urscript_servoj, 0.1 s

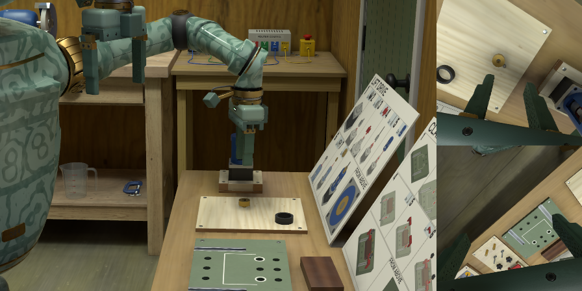R joints 141 9 -92 87 -91 118 -140, 411 16 338, 0 0 -100, 0 100 0, 110. L joints -38 106 47 111 130 -100 110, 442 402 116, -2 0 -100, -72 70 1, 41. Torso joints 246. Base. Camera 1180 -915 565, -50 82 -27, 85 52 1
servoj([2.4585, 0.1506, -1.6040, 1.5183, -1.5944, 2.0588, -2.4434]) # right
rq_move(0) # right
servoj([-0.6658, 1.8582, 0.8210, 1.9432, 2.2666, -1.7464, 1.9143]) # left
rq_move(161) # left
set_torso([0.246])
set_base([0.000, 0.000, 0.0000])

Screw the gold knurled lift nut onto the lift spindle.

servoj([2.4598, 0.1511, -1.6028, 1.5186, -1.5935, 2.0597, -2.4432]) # right
servoj([-0.7548, 1.9023, 0.8108, 1.9444, 2.1731, -1.6027, 2.0140]) # left
set_base([0.000, 0.000, -0.0006])
